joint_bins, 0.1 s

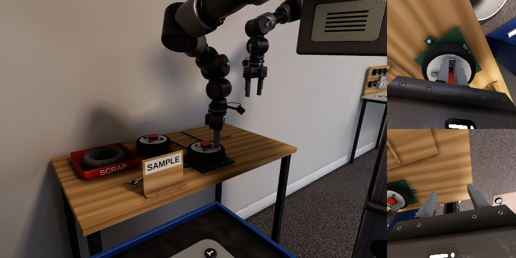R joints 95 44 -116 118 -68 -7 -3, 440 -299 1067, 0 0 -100, -26 -96 0, 70. L joints 73 -1 -116 84 -63 -14 22, 429 17 915, 0 0 -100, -44 90 0, 13. Torso joints 945. Base. Camera -46 770 1255, 59 -75 -30, -79 -62 1

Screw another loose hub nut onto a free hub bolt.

128 128 128 128 128 128 128 163 131 127 123 129 132 130 102 52 128 128 128 128
